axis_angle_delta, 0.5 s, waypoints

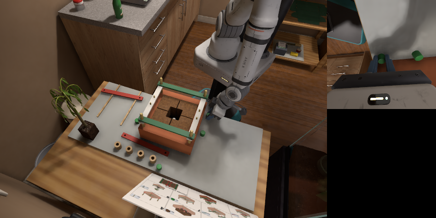R 359 176 31, 13 -28 -95, 92 40 0, 21. Camera 857 387 797, -39 -42 -82, -72 70 -1

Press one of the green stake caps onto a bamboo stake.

position: 0.0 -0.1 3.6; gripper: 0.0
